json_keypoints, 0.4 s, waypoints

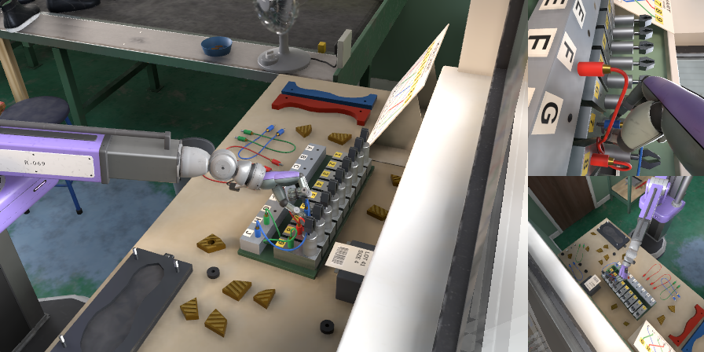R 795 303 75, 71 -28 -64, 51 84 19, 0, tips 13 34 123, 17 57 121, 7 32 70, -8 28 65, -17 31 56. Base. Camera 1142 -647 962, -34 71 -61, 92 40 -4
{"arm": {"points": [709.8, 337.4, 151.7, 790.4, 294.9, 73.0, 800.6, 311.7, 76.9], "thumb": [13.1, 34.0, 122.8], "index": [16.5, 57.0, 121.2], "middle": [6.9, 32.3, 70.0], "ring": [-8.0, 28.5, 64.7], "little": [-16.7, 30.9, 56.4]}, "base": [0.0, 0.0, 0.000]}

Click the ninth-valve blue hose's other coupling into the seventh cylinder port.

{"arm": {"points": [710.7, 337.8, 158.5, 788.3, 295.2, 76.8, 798.5, 312.1, 80.3], "thumb": [16.9, 53.3, 115.3], "index": [19.0, 42.7, 116.7], "middle": [7.0, 32.4, 70.4], "ring": [-8.2, 28.6, 62.8], "little": [-16.1, 30.7, 58.2]}, "base": [0.1, -0.1, 0.000]}
